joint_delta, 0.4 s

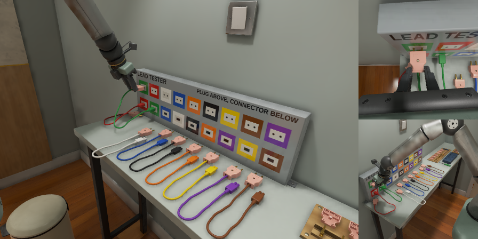R joints -4 36 24 98 -49 29 57, 646 205 148, 48 4 -88, 6 -100 -1, 25. Torso joints 530. Camera 155 -543 403, 66 63 -41, 70 -71 4

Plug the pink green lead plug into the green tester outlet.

R501531492458492495486475
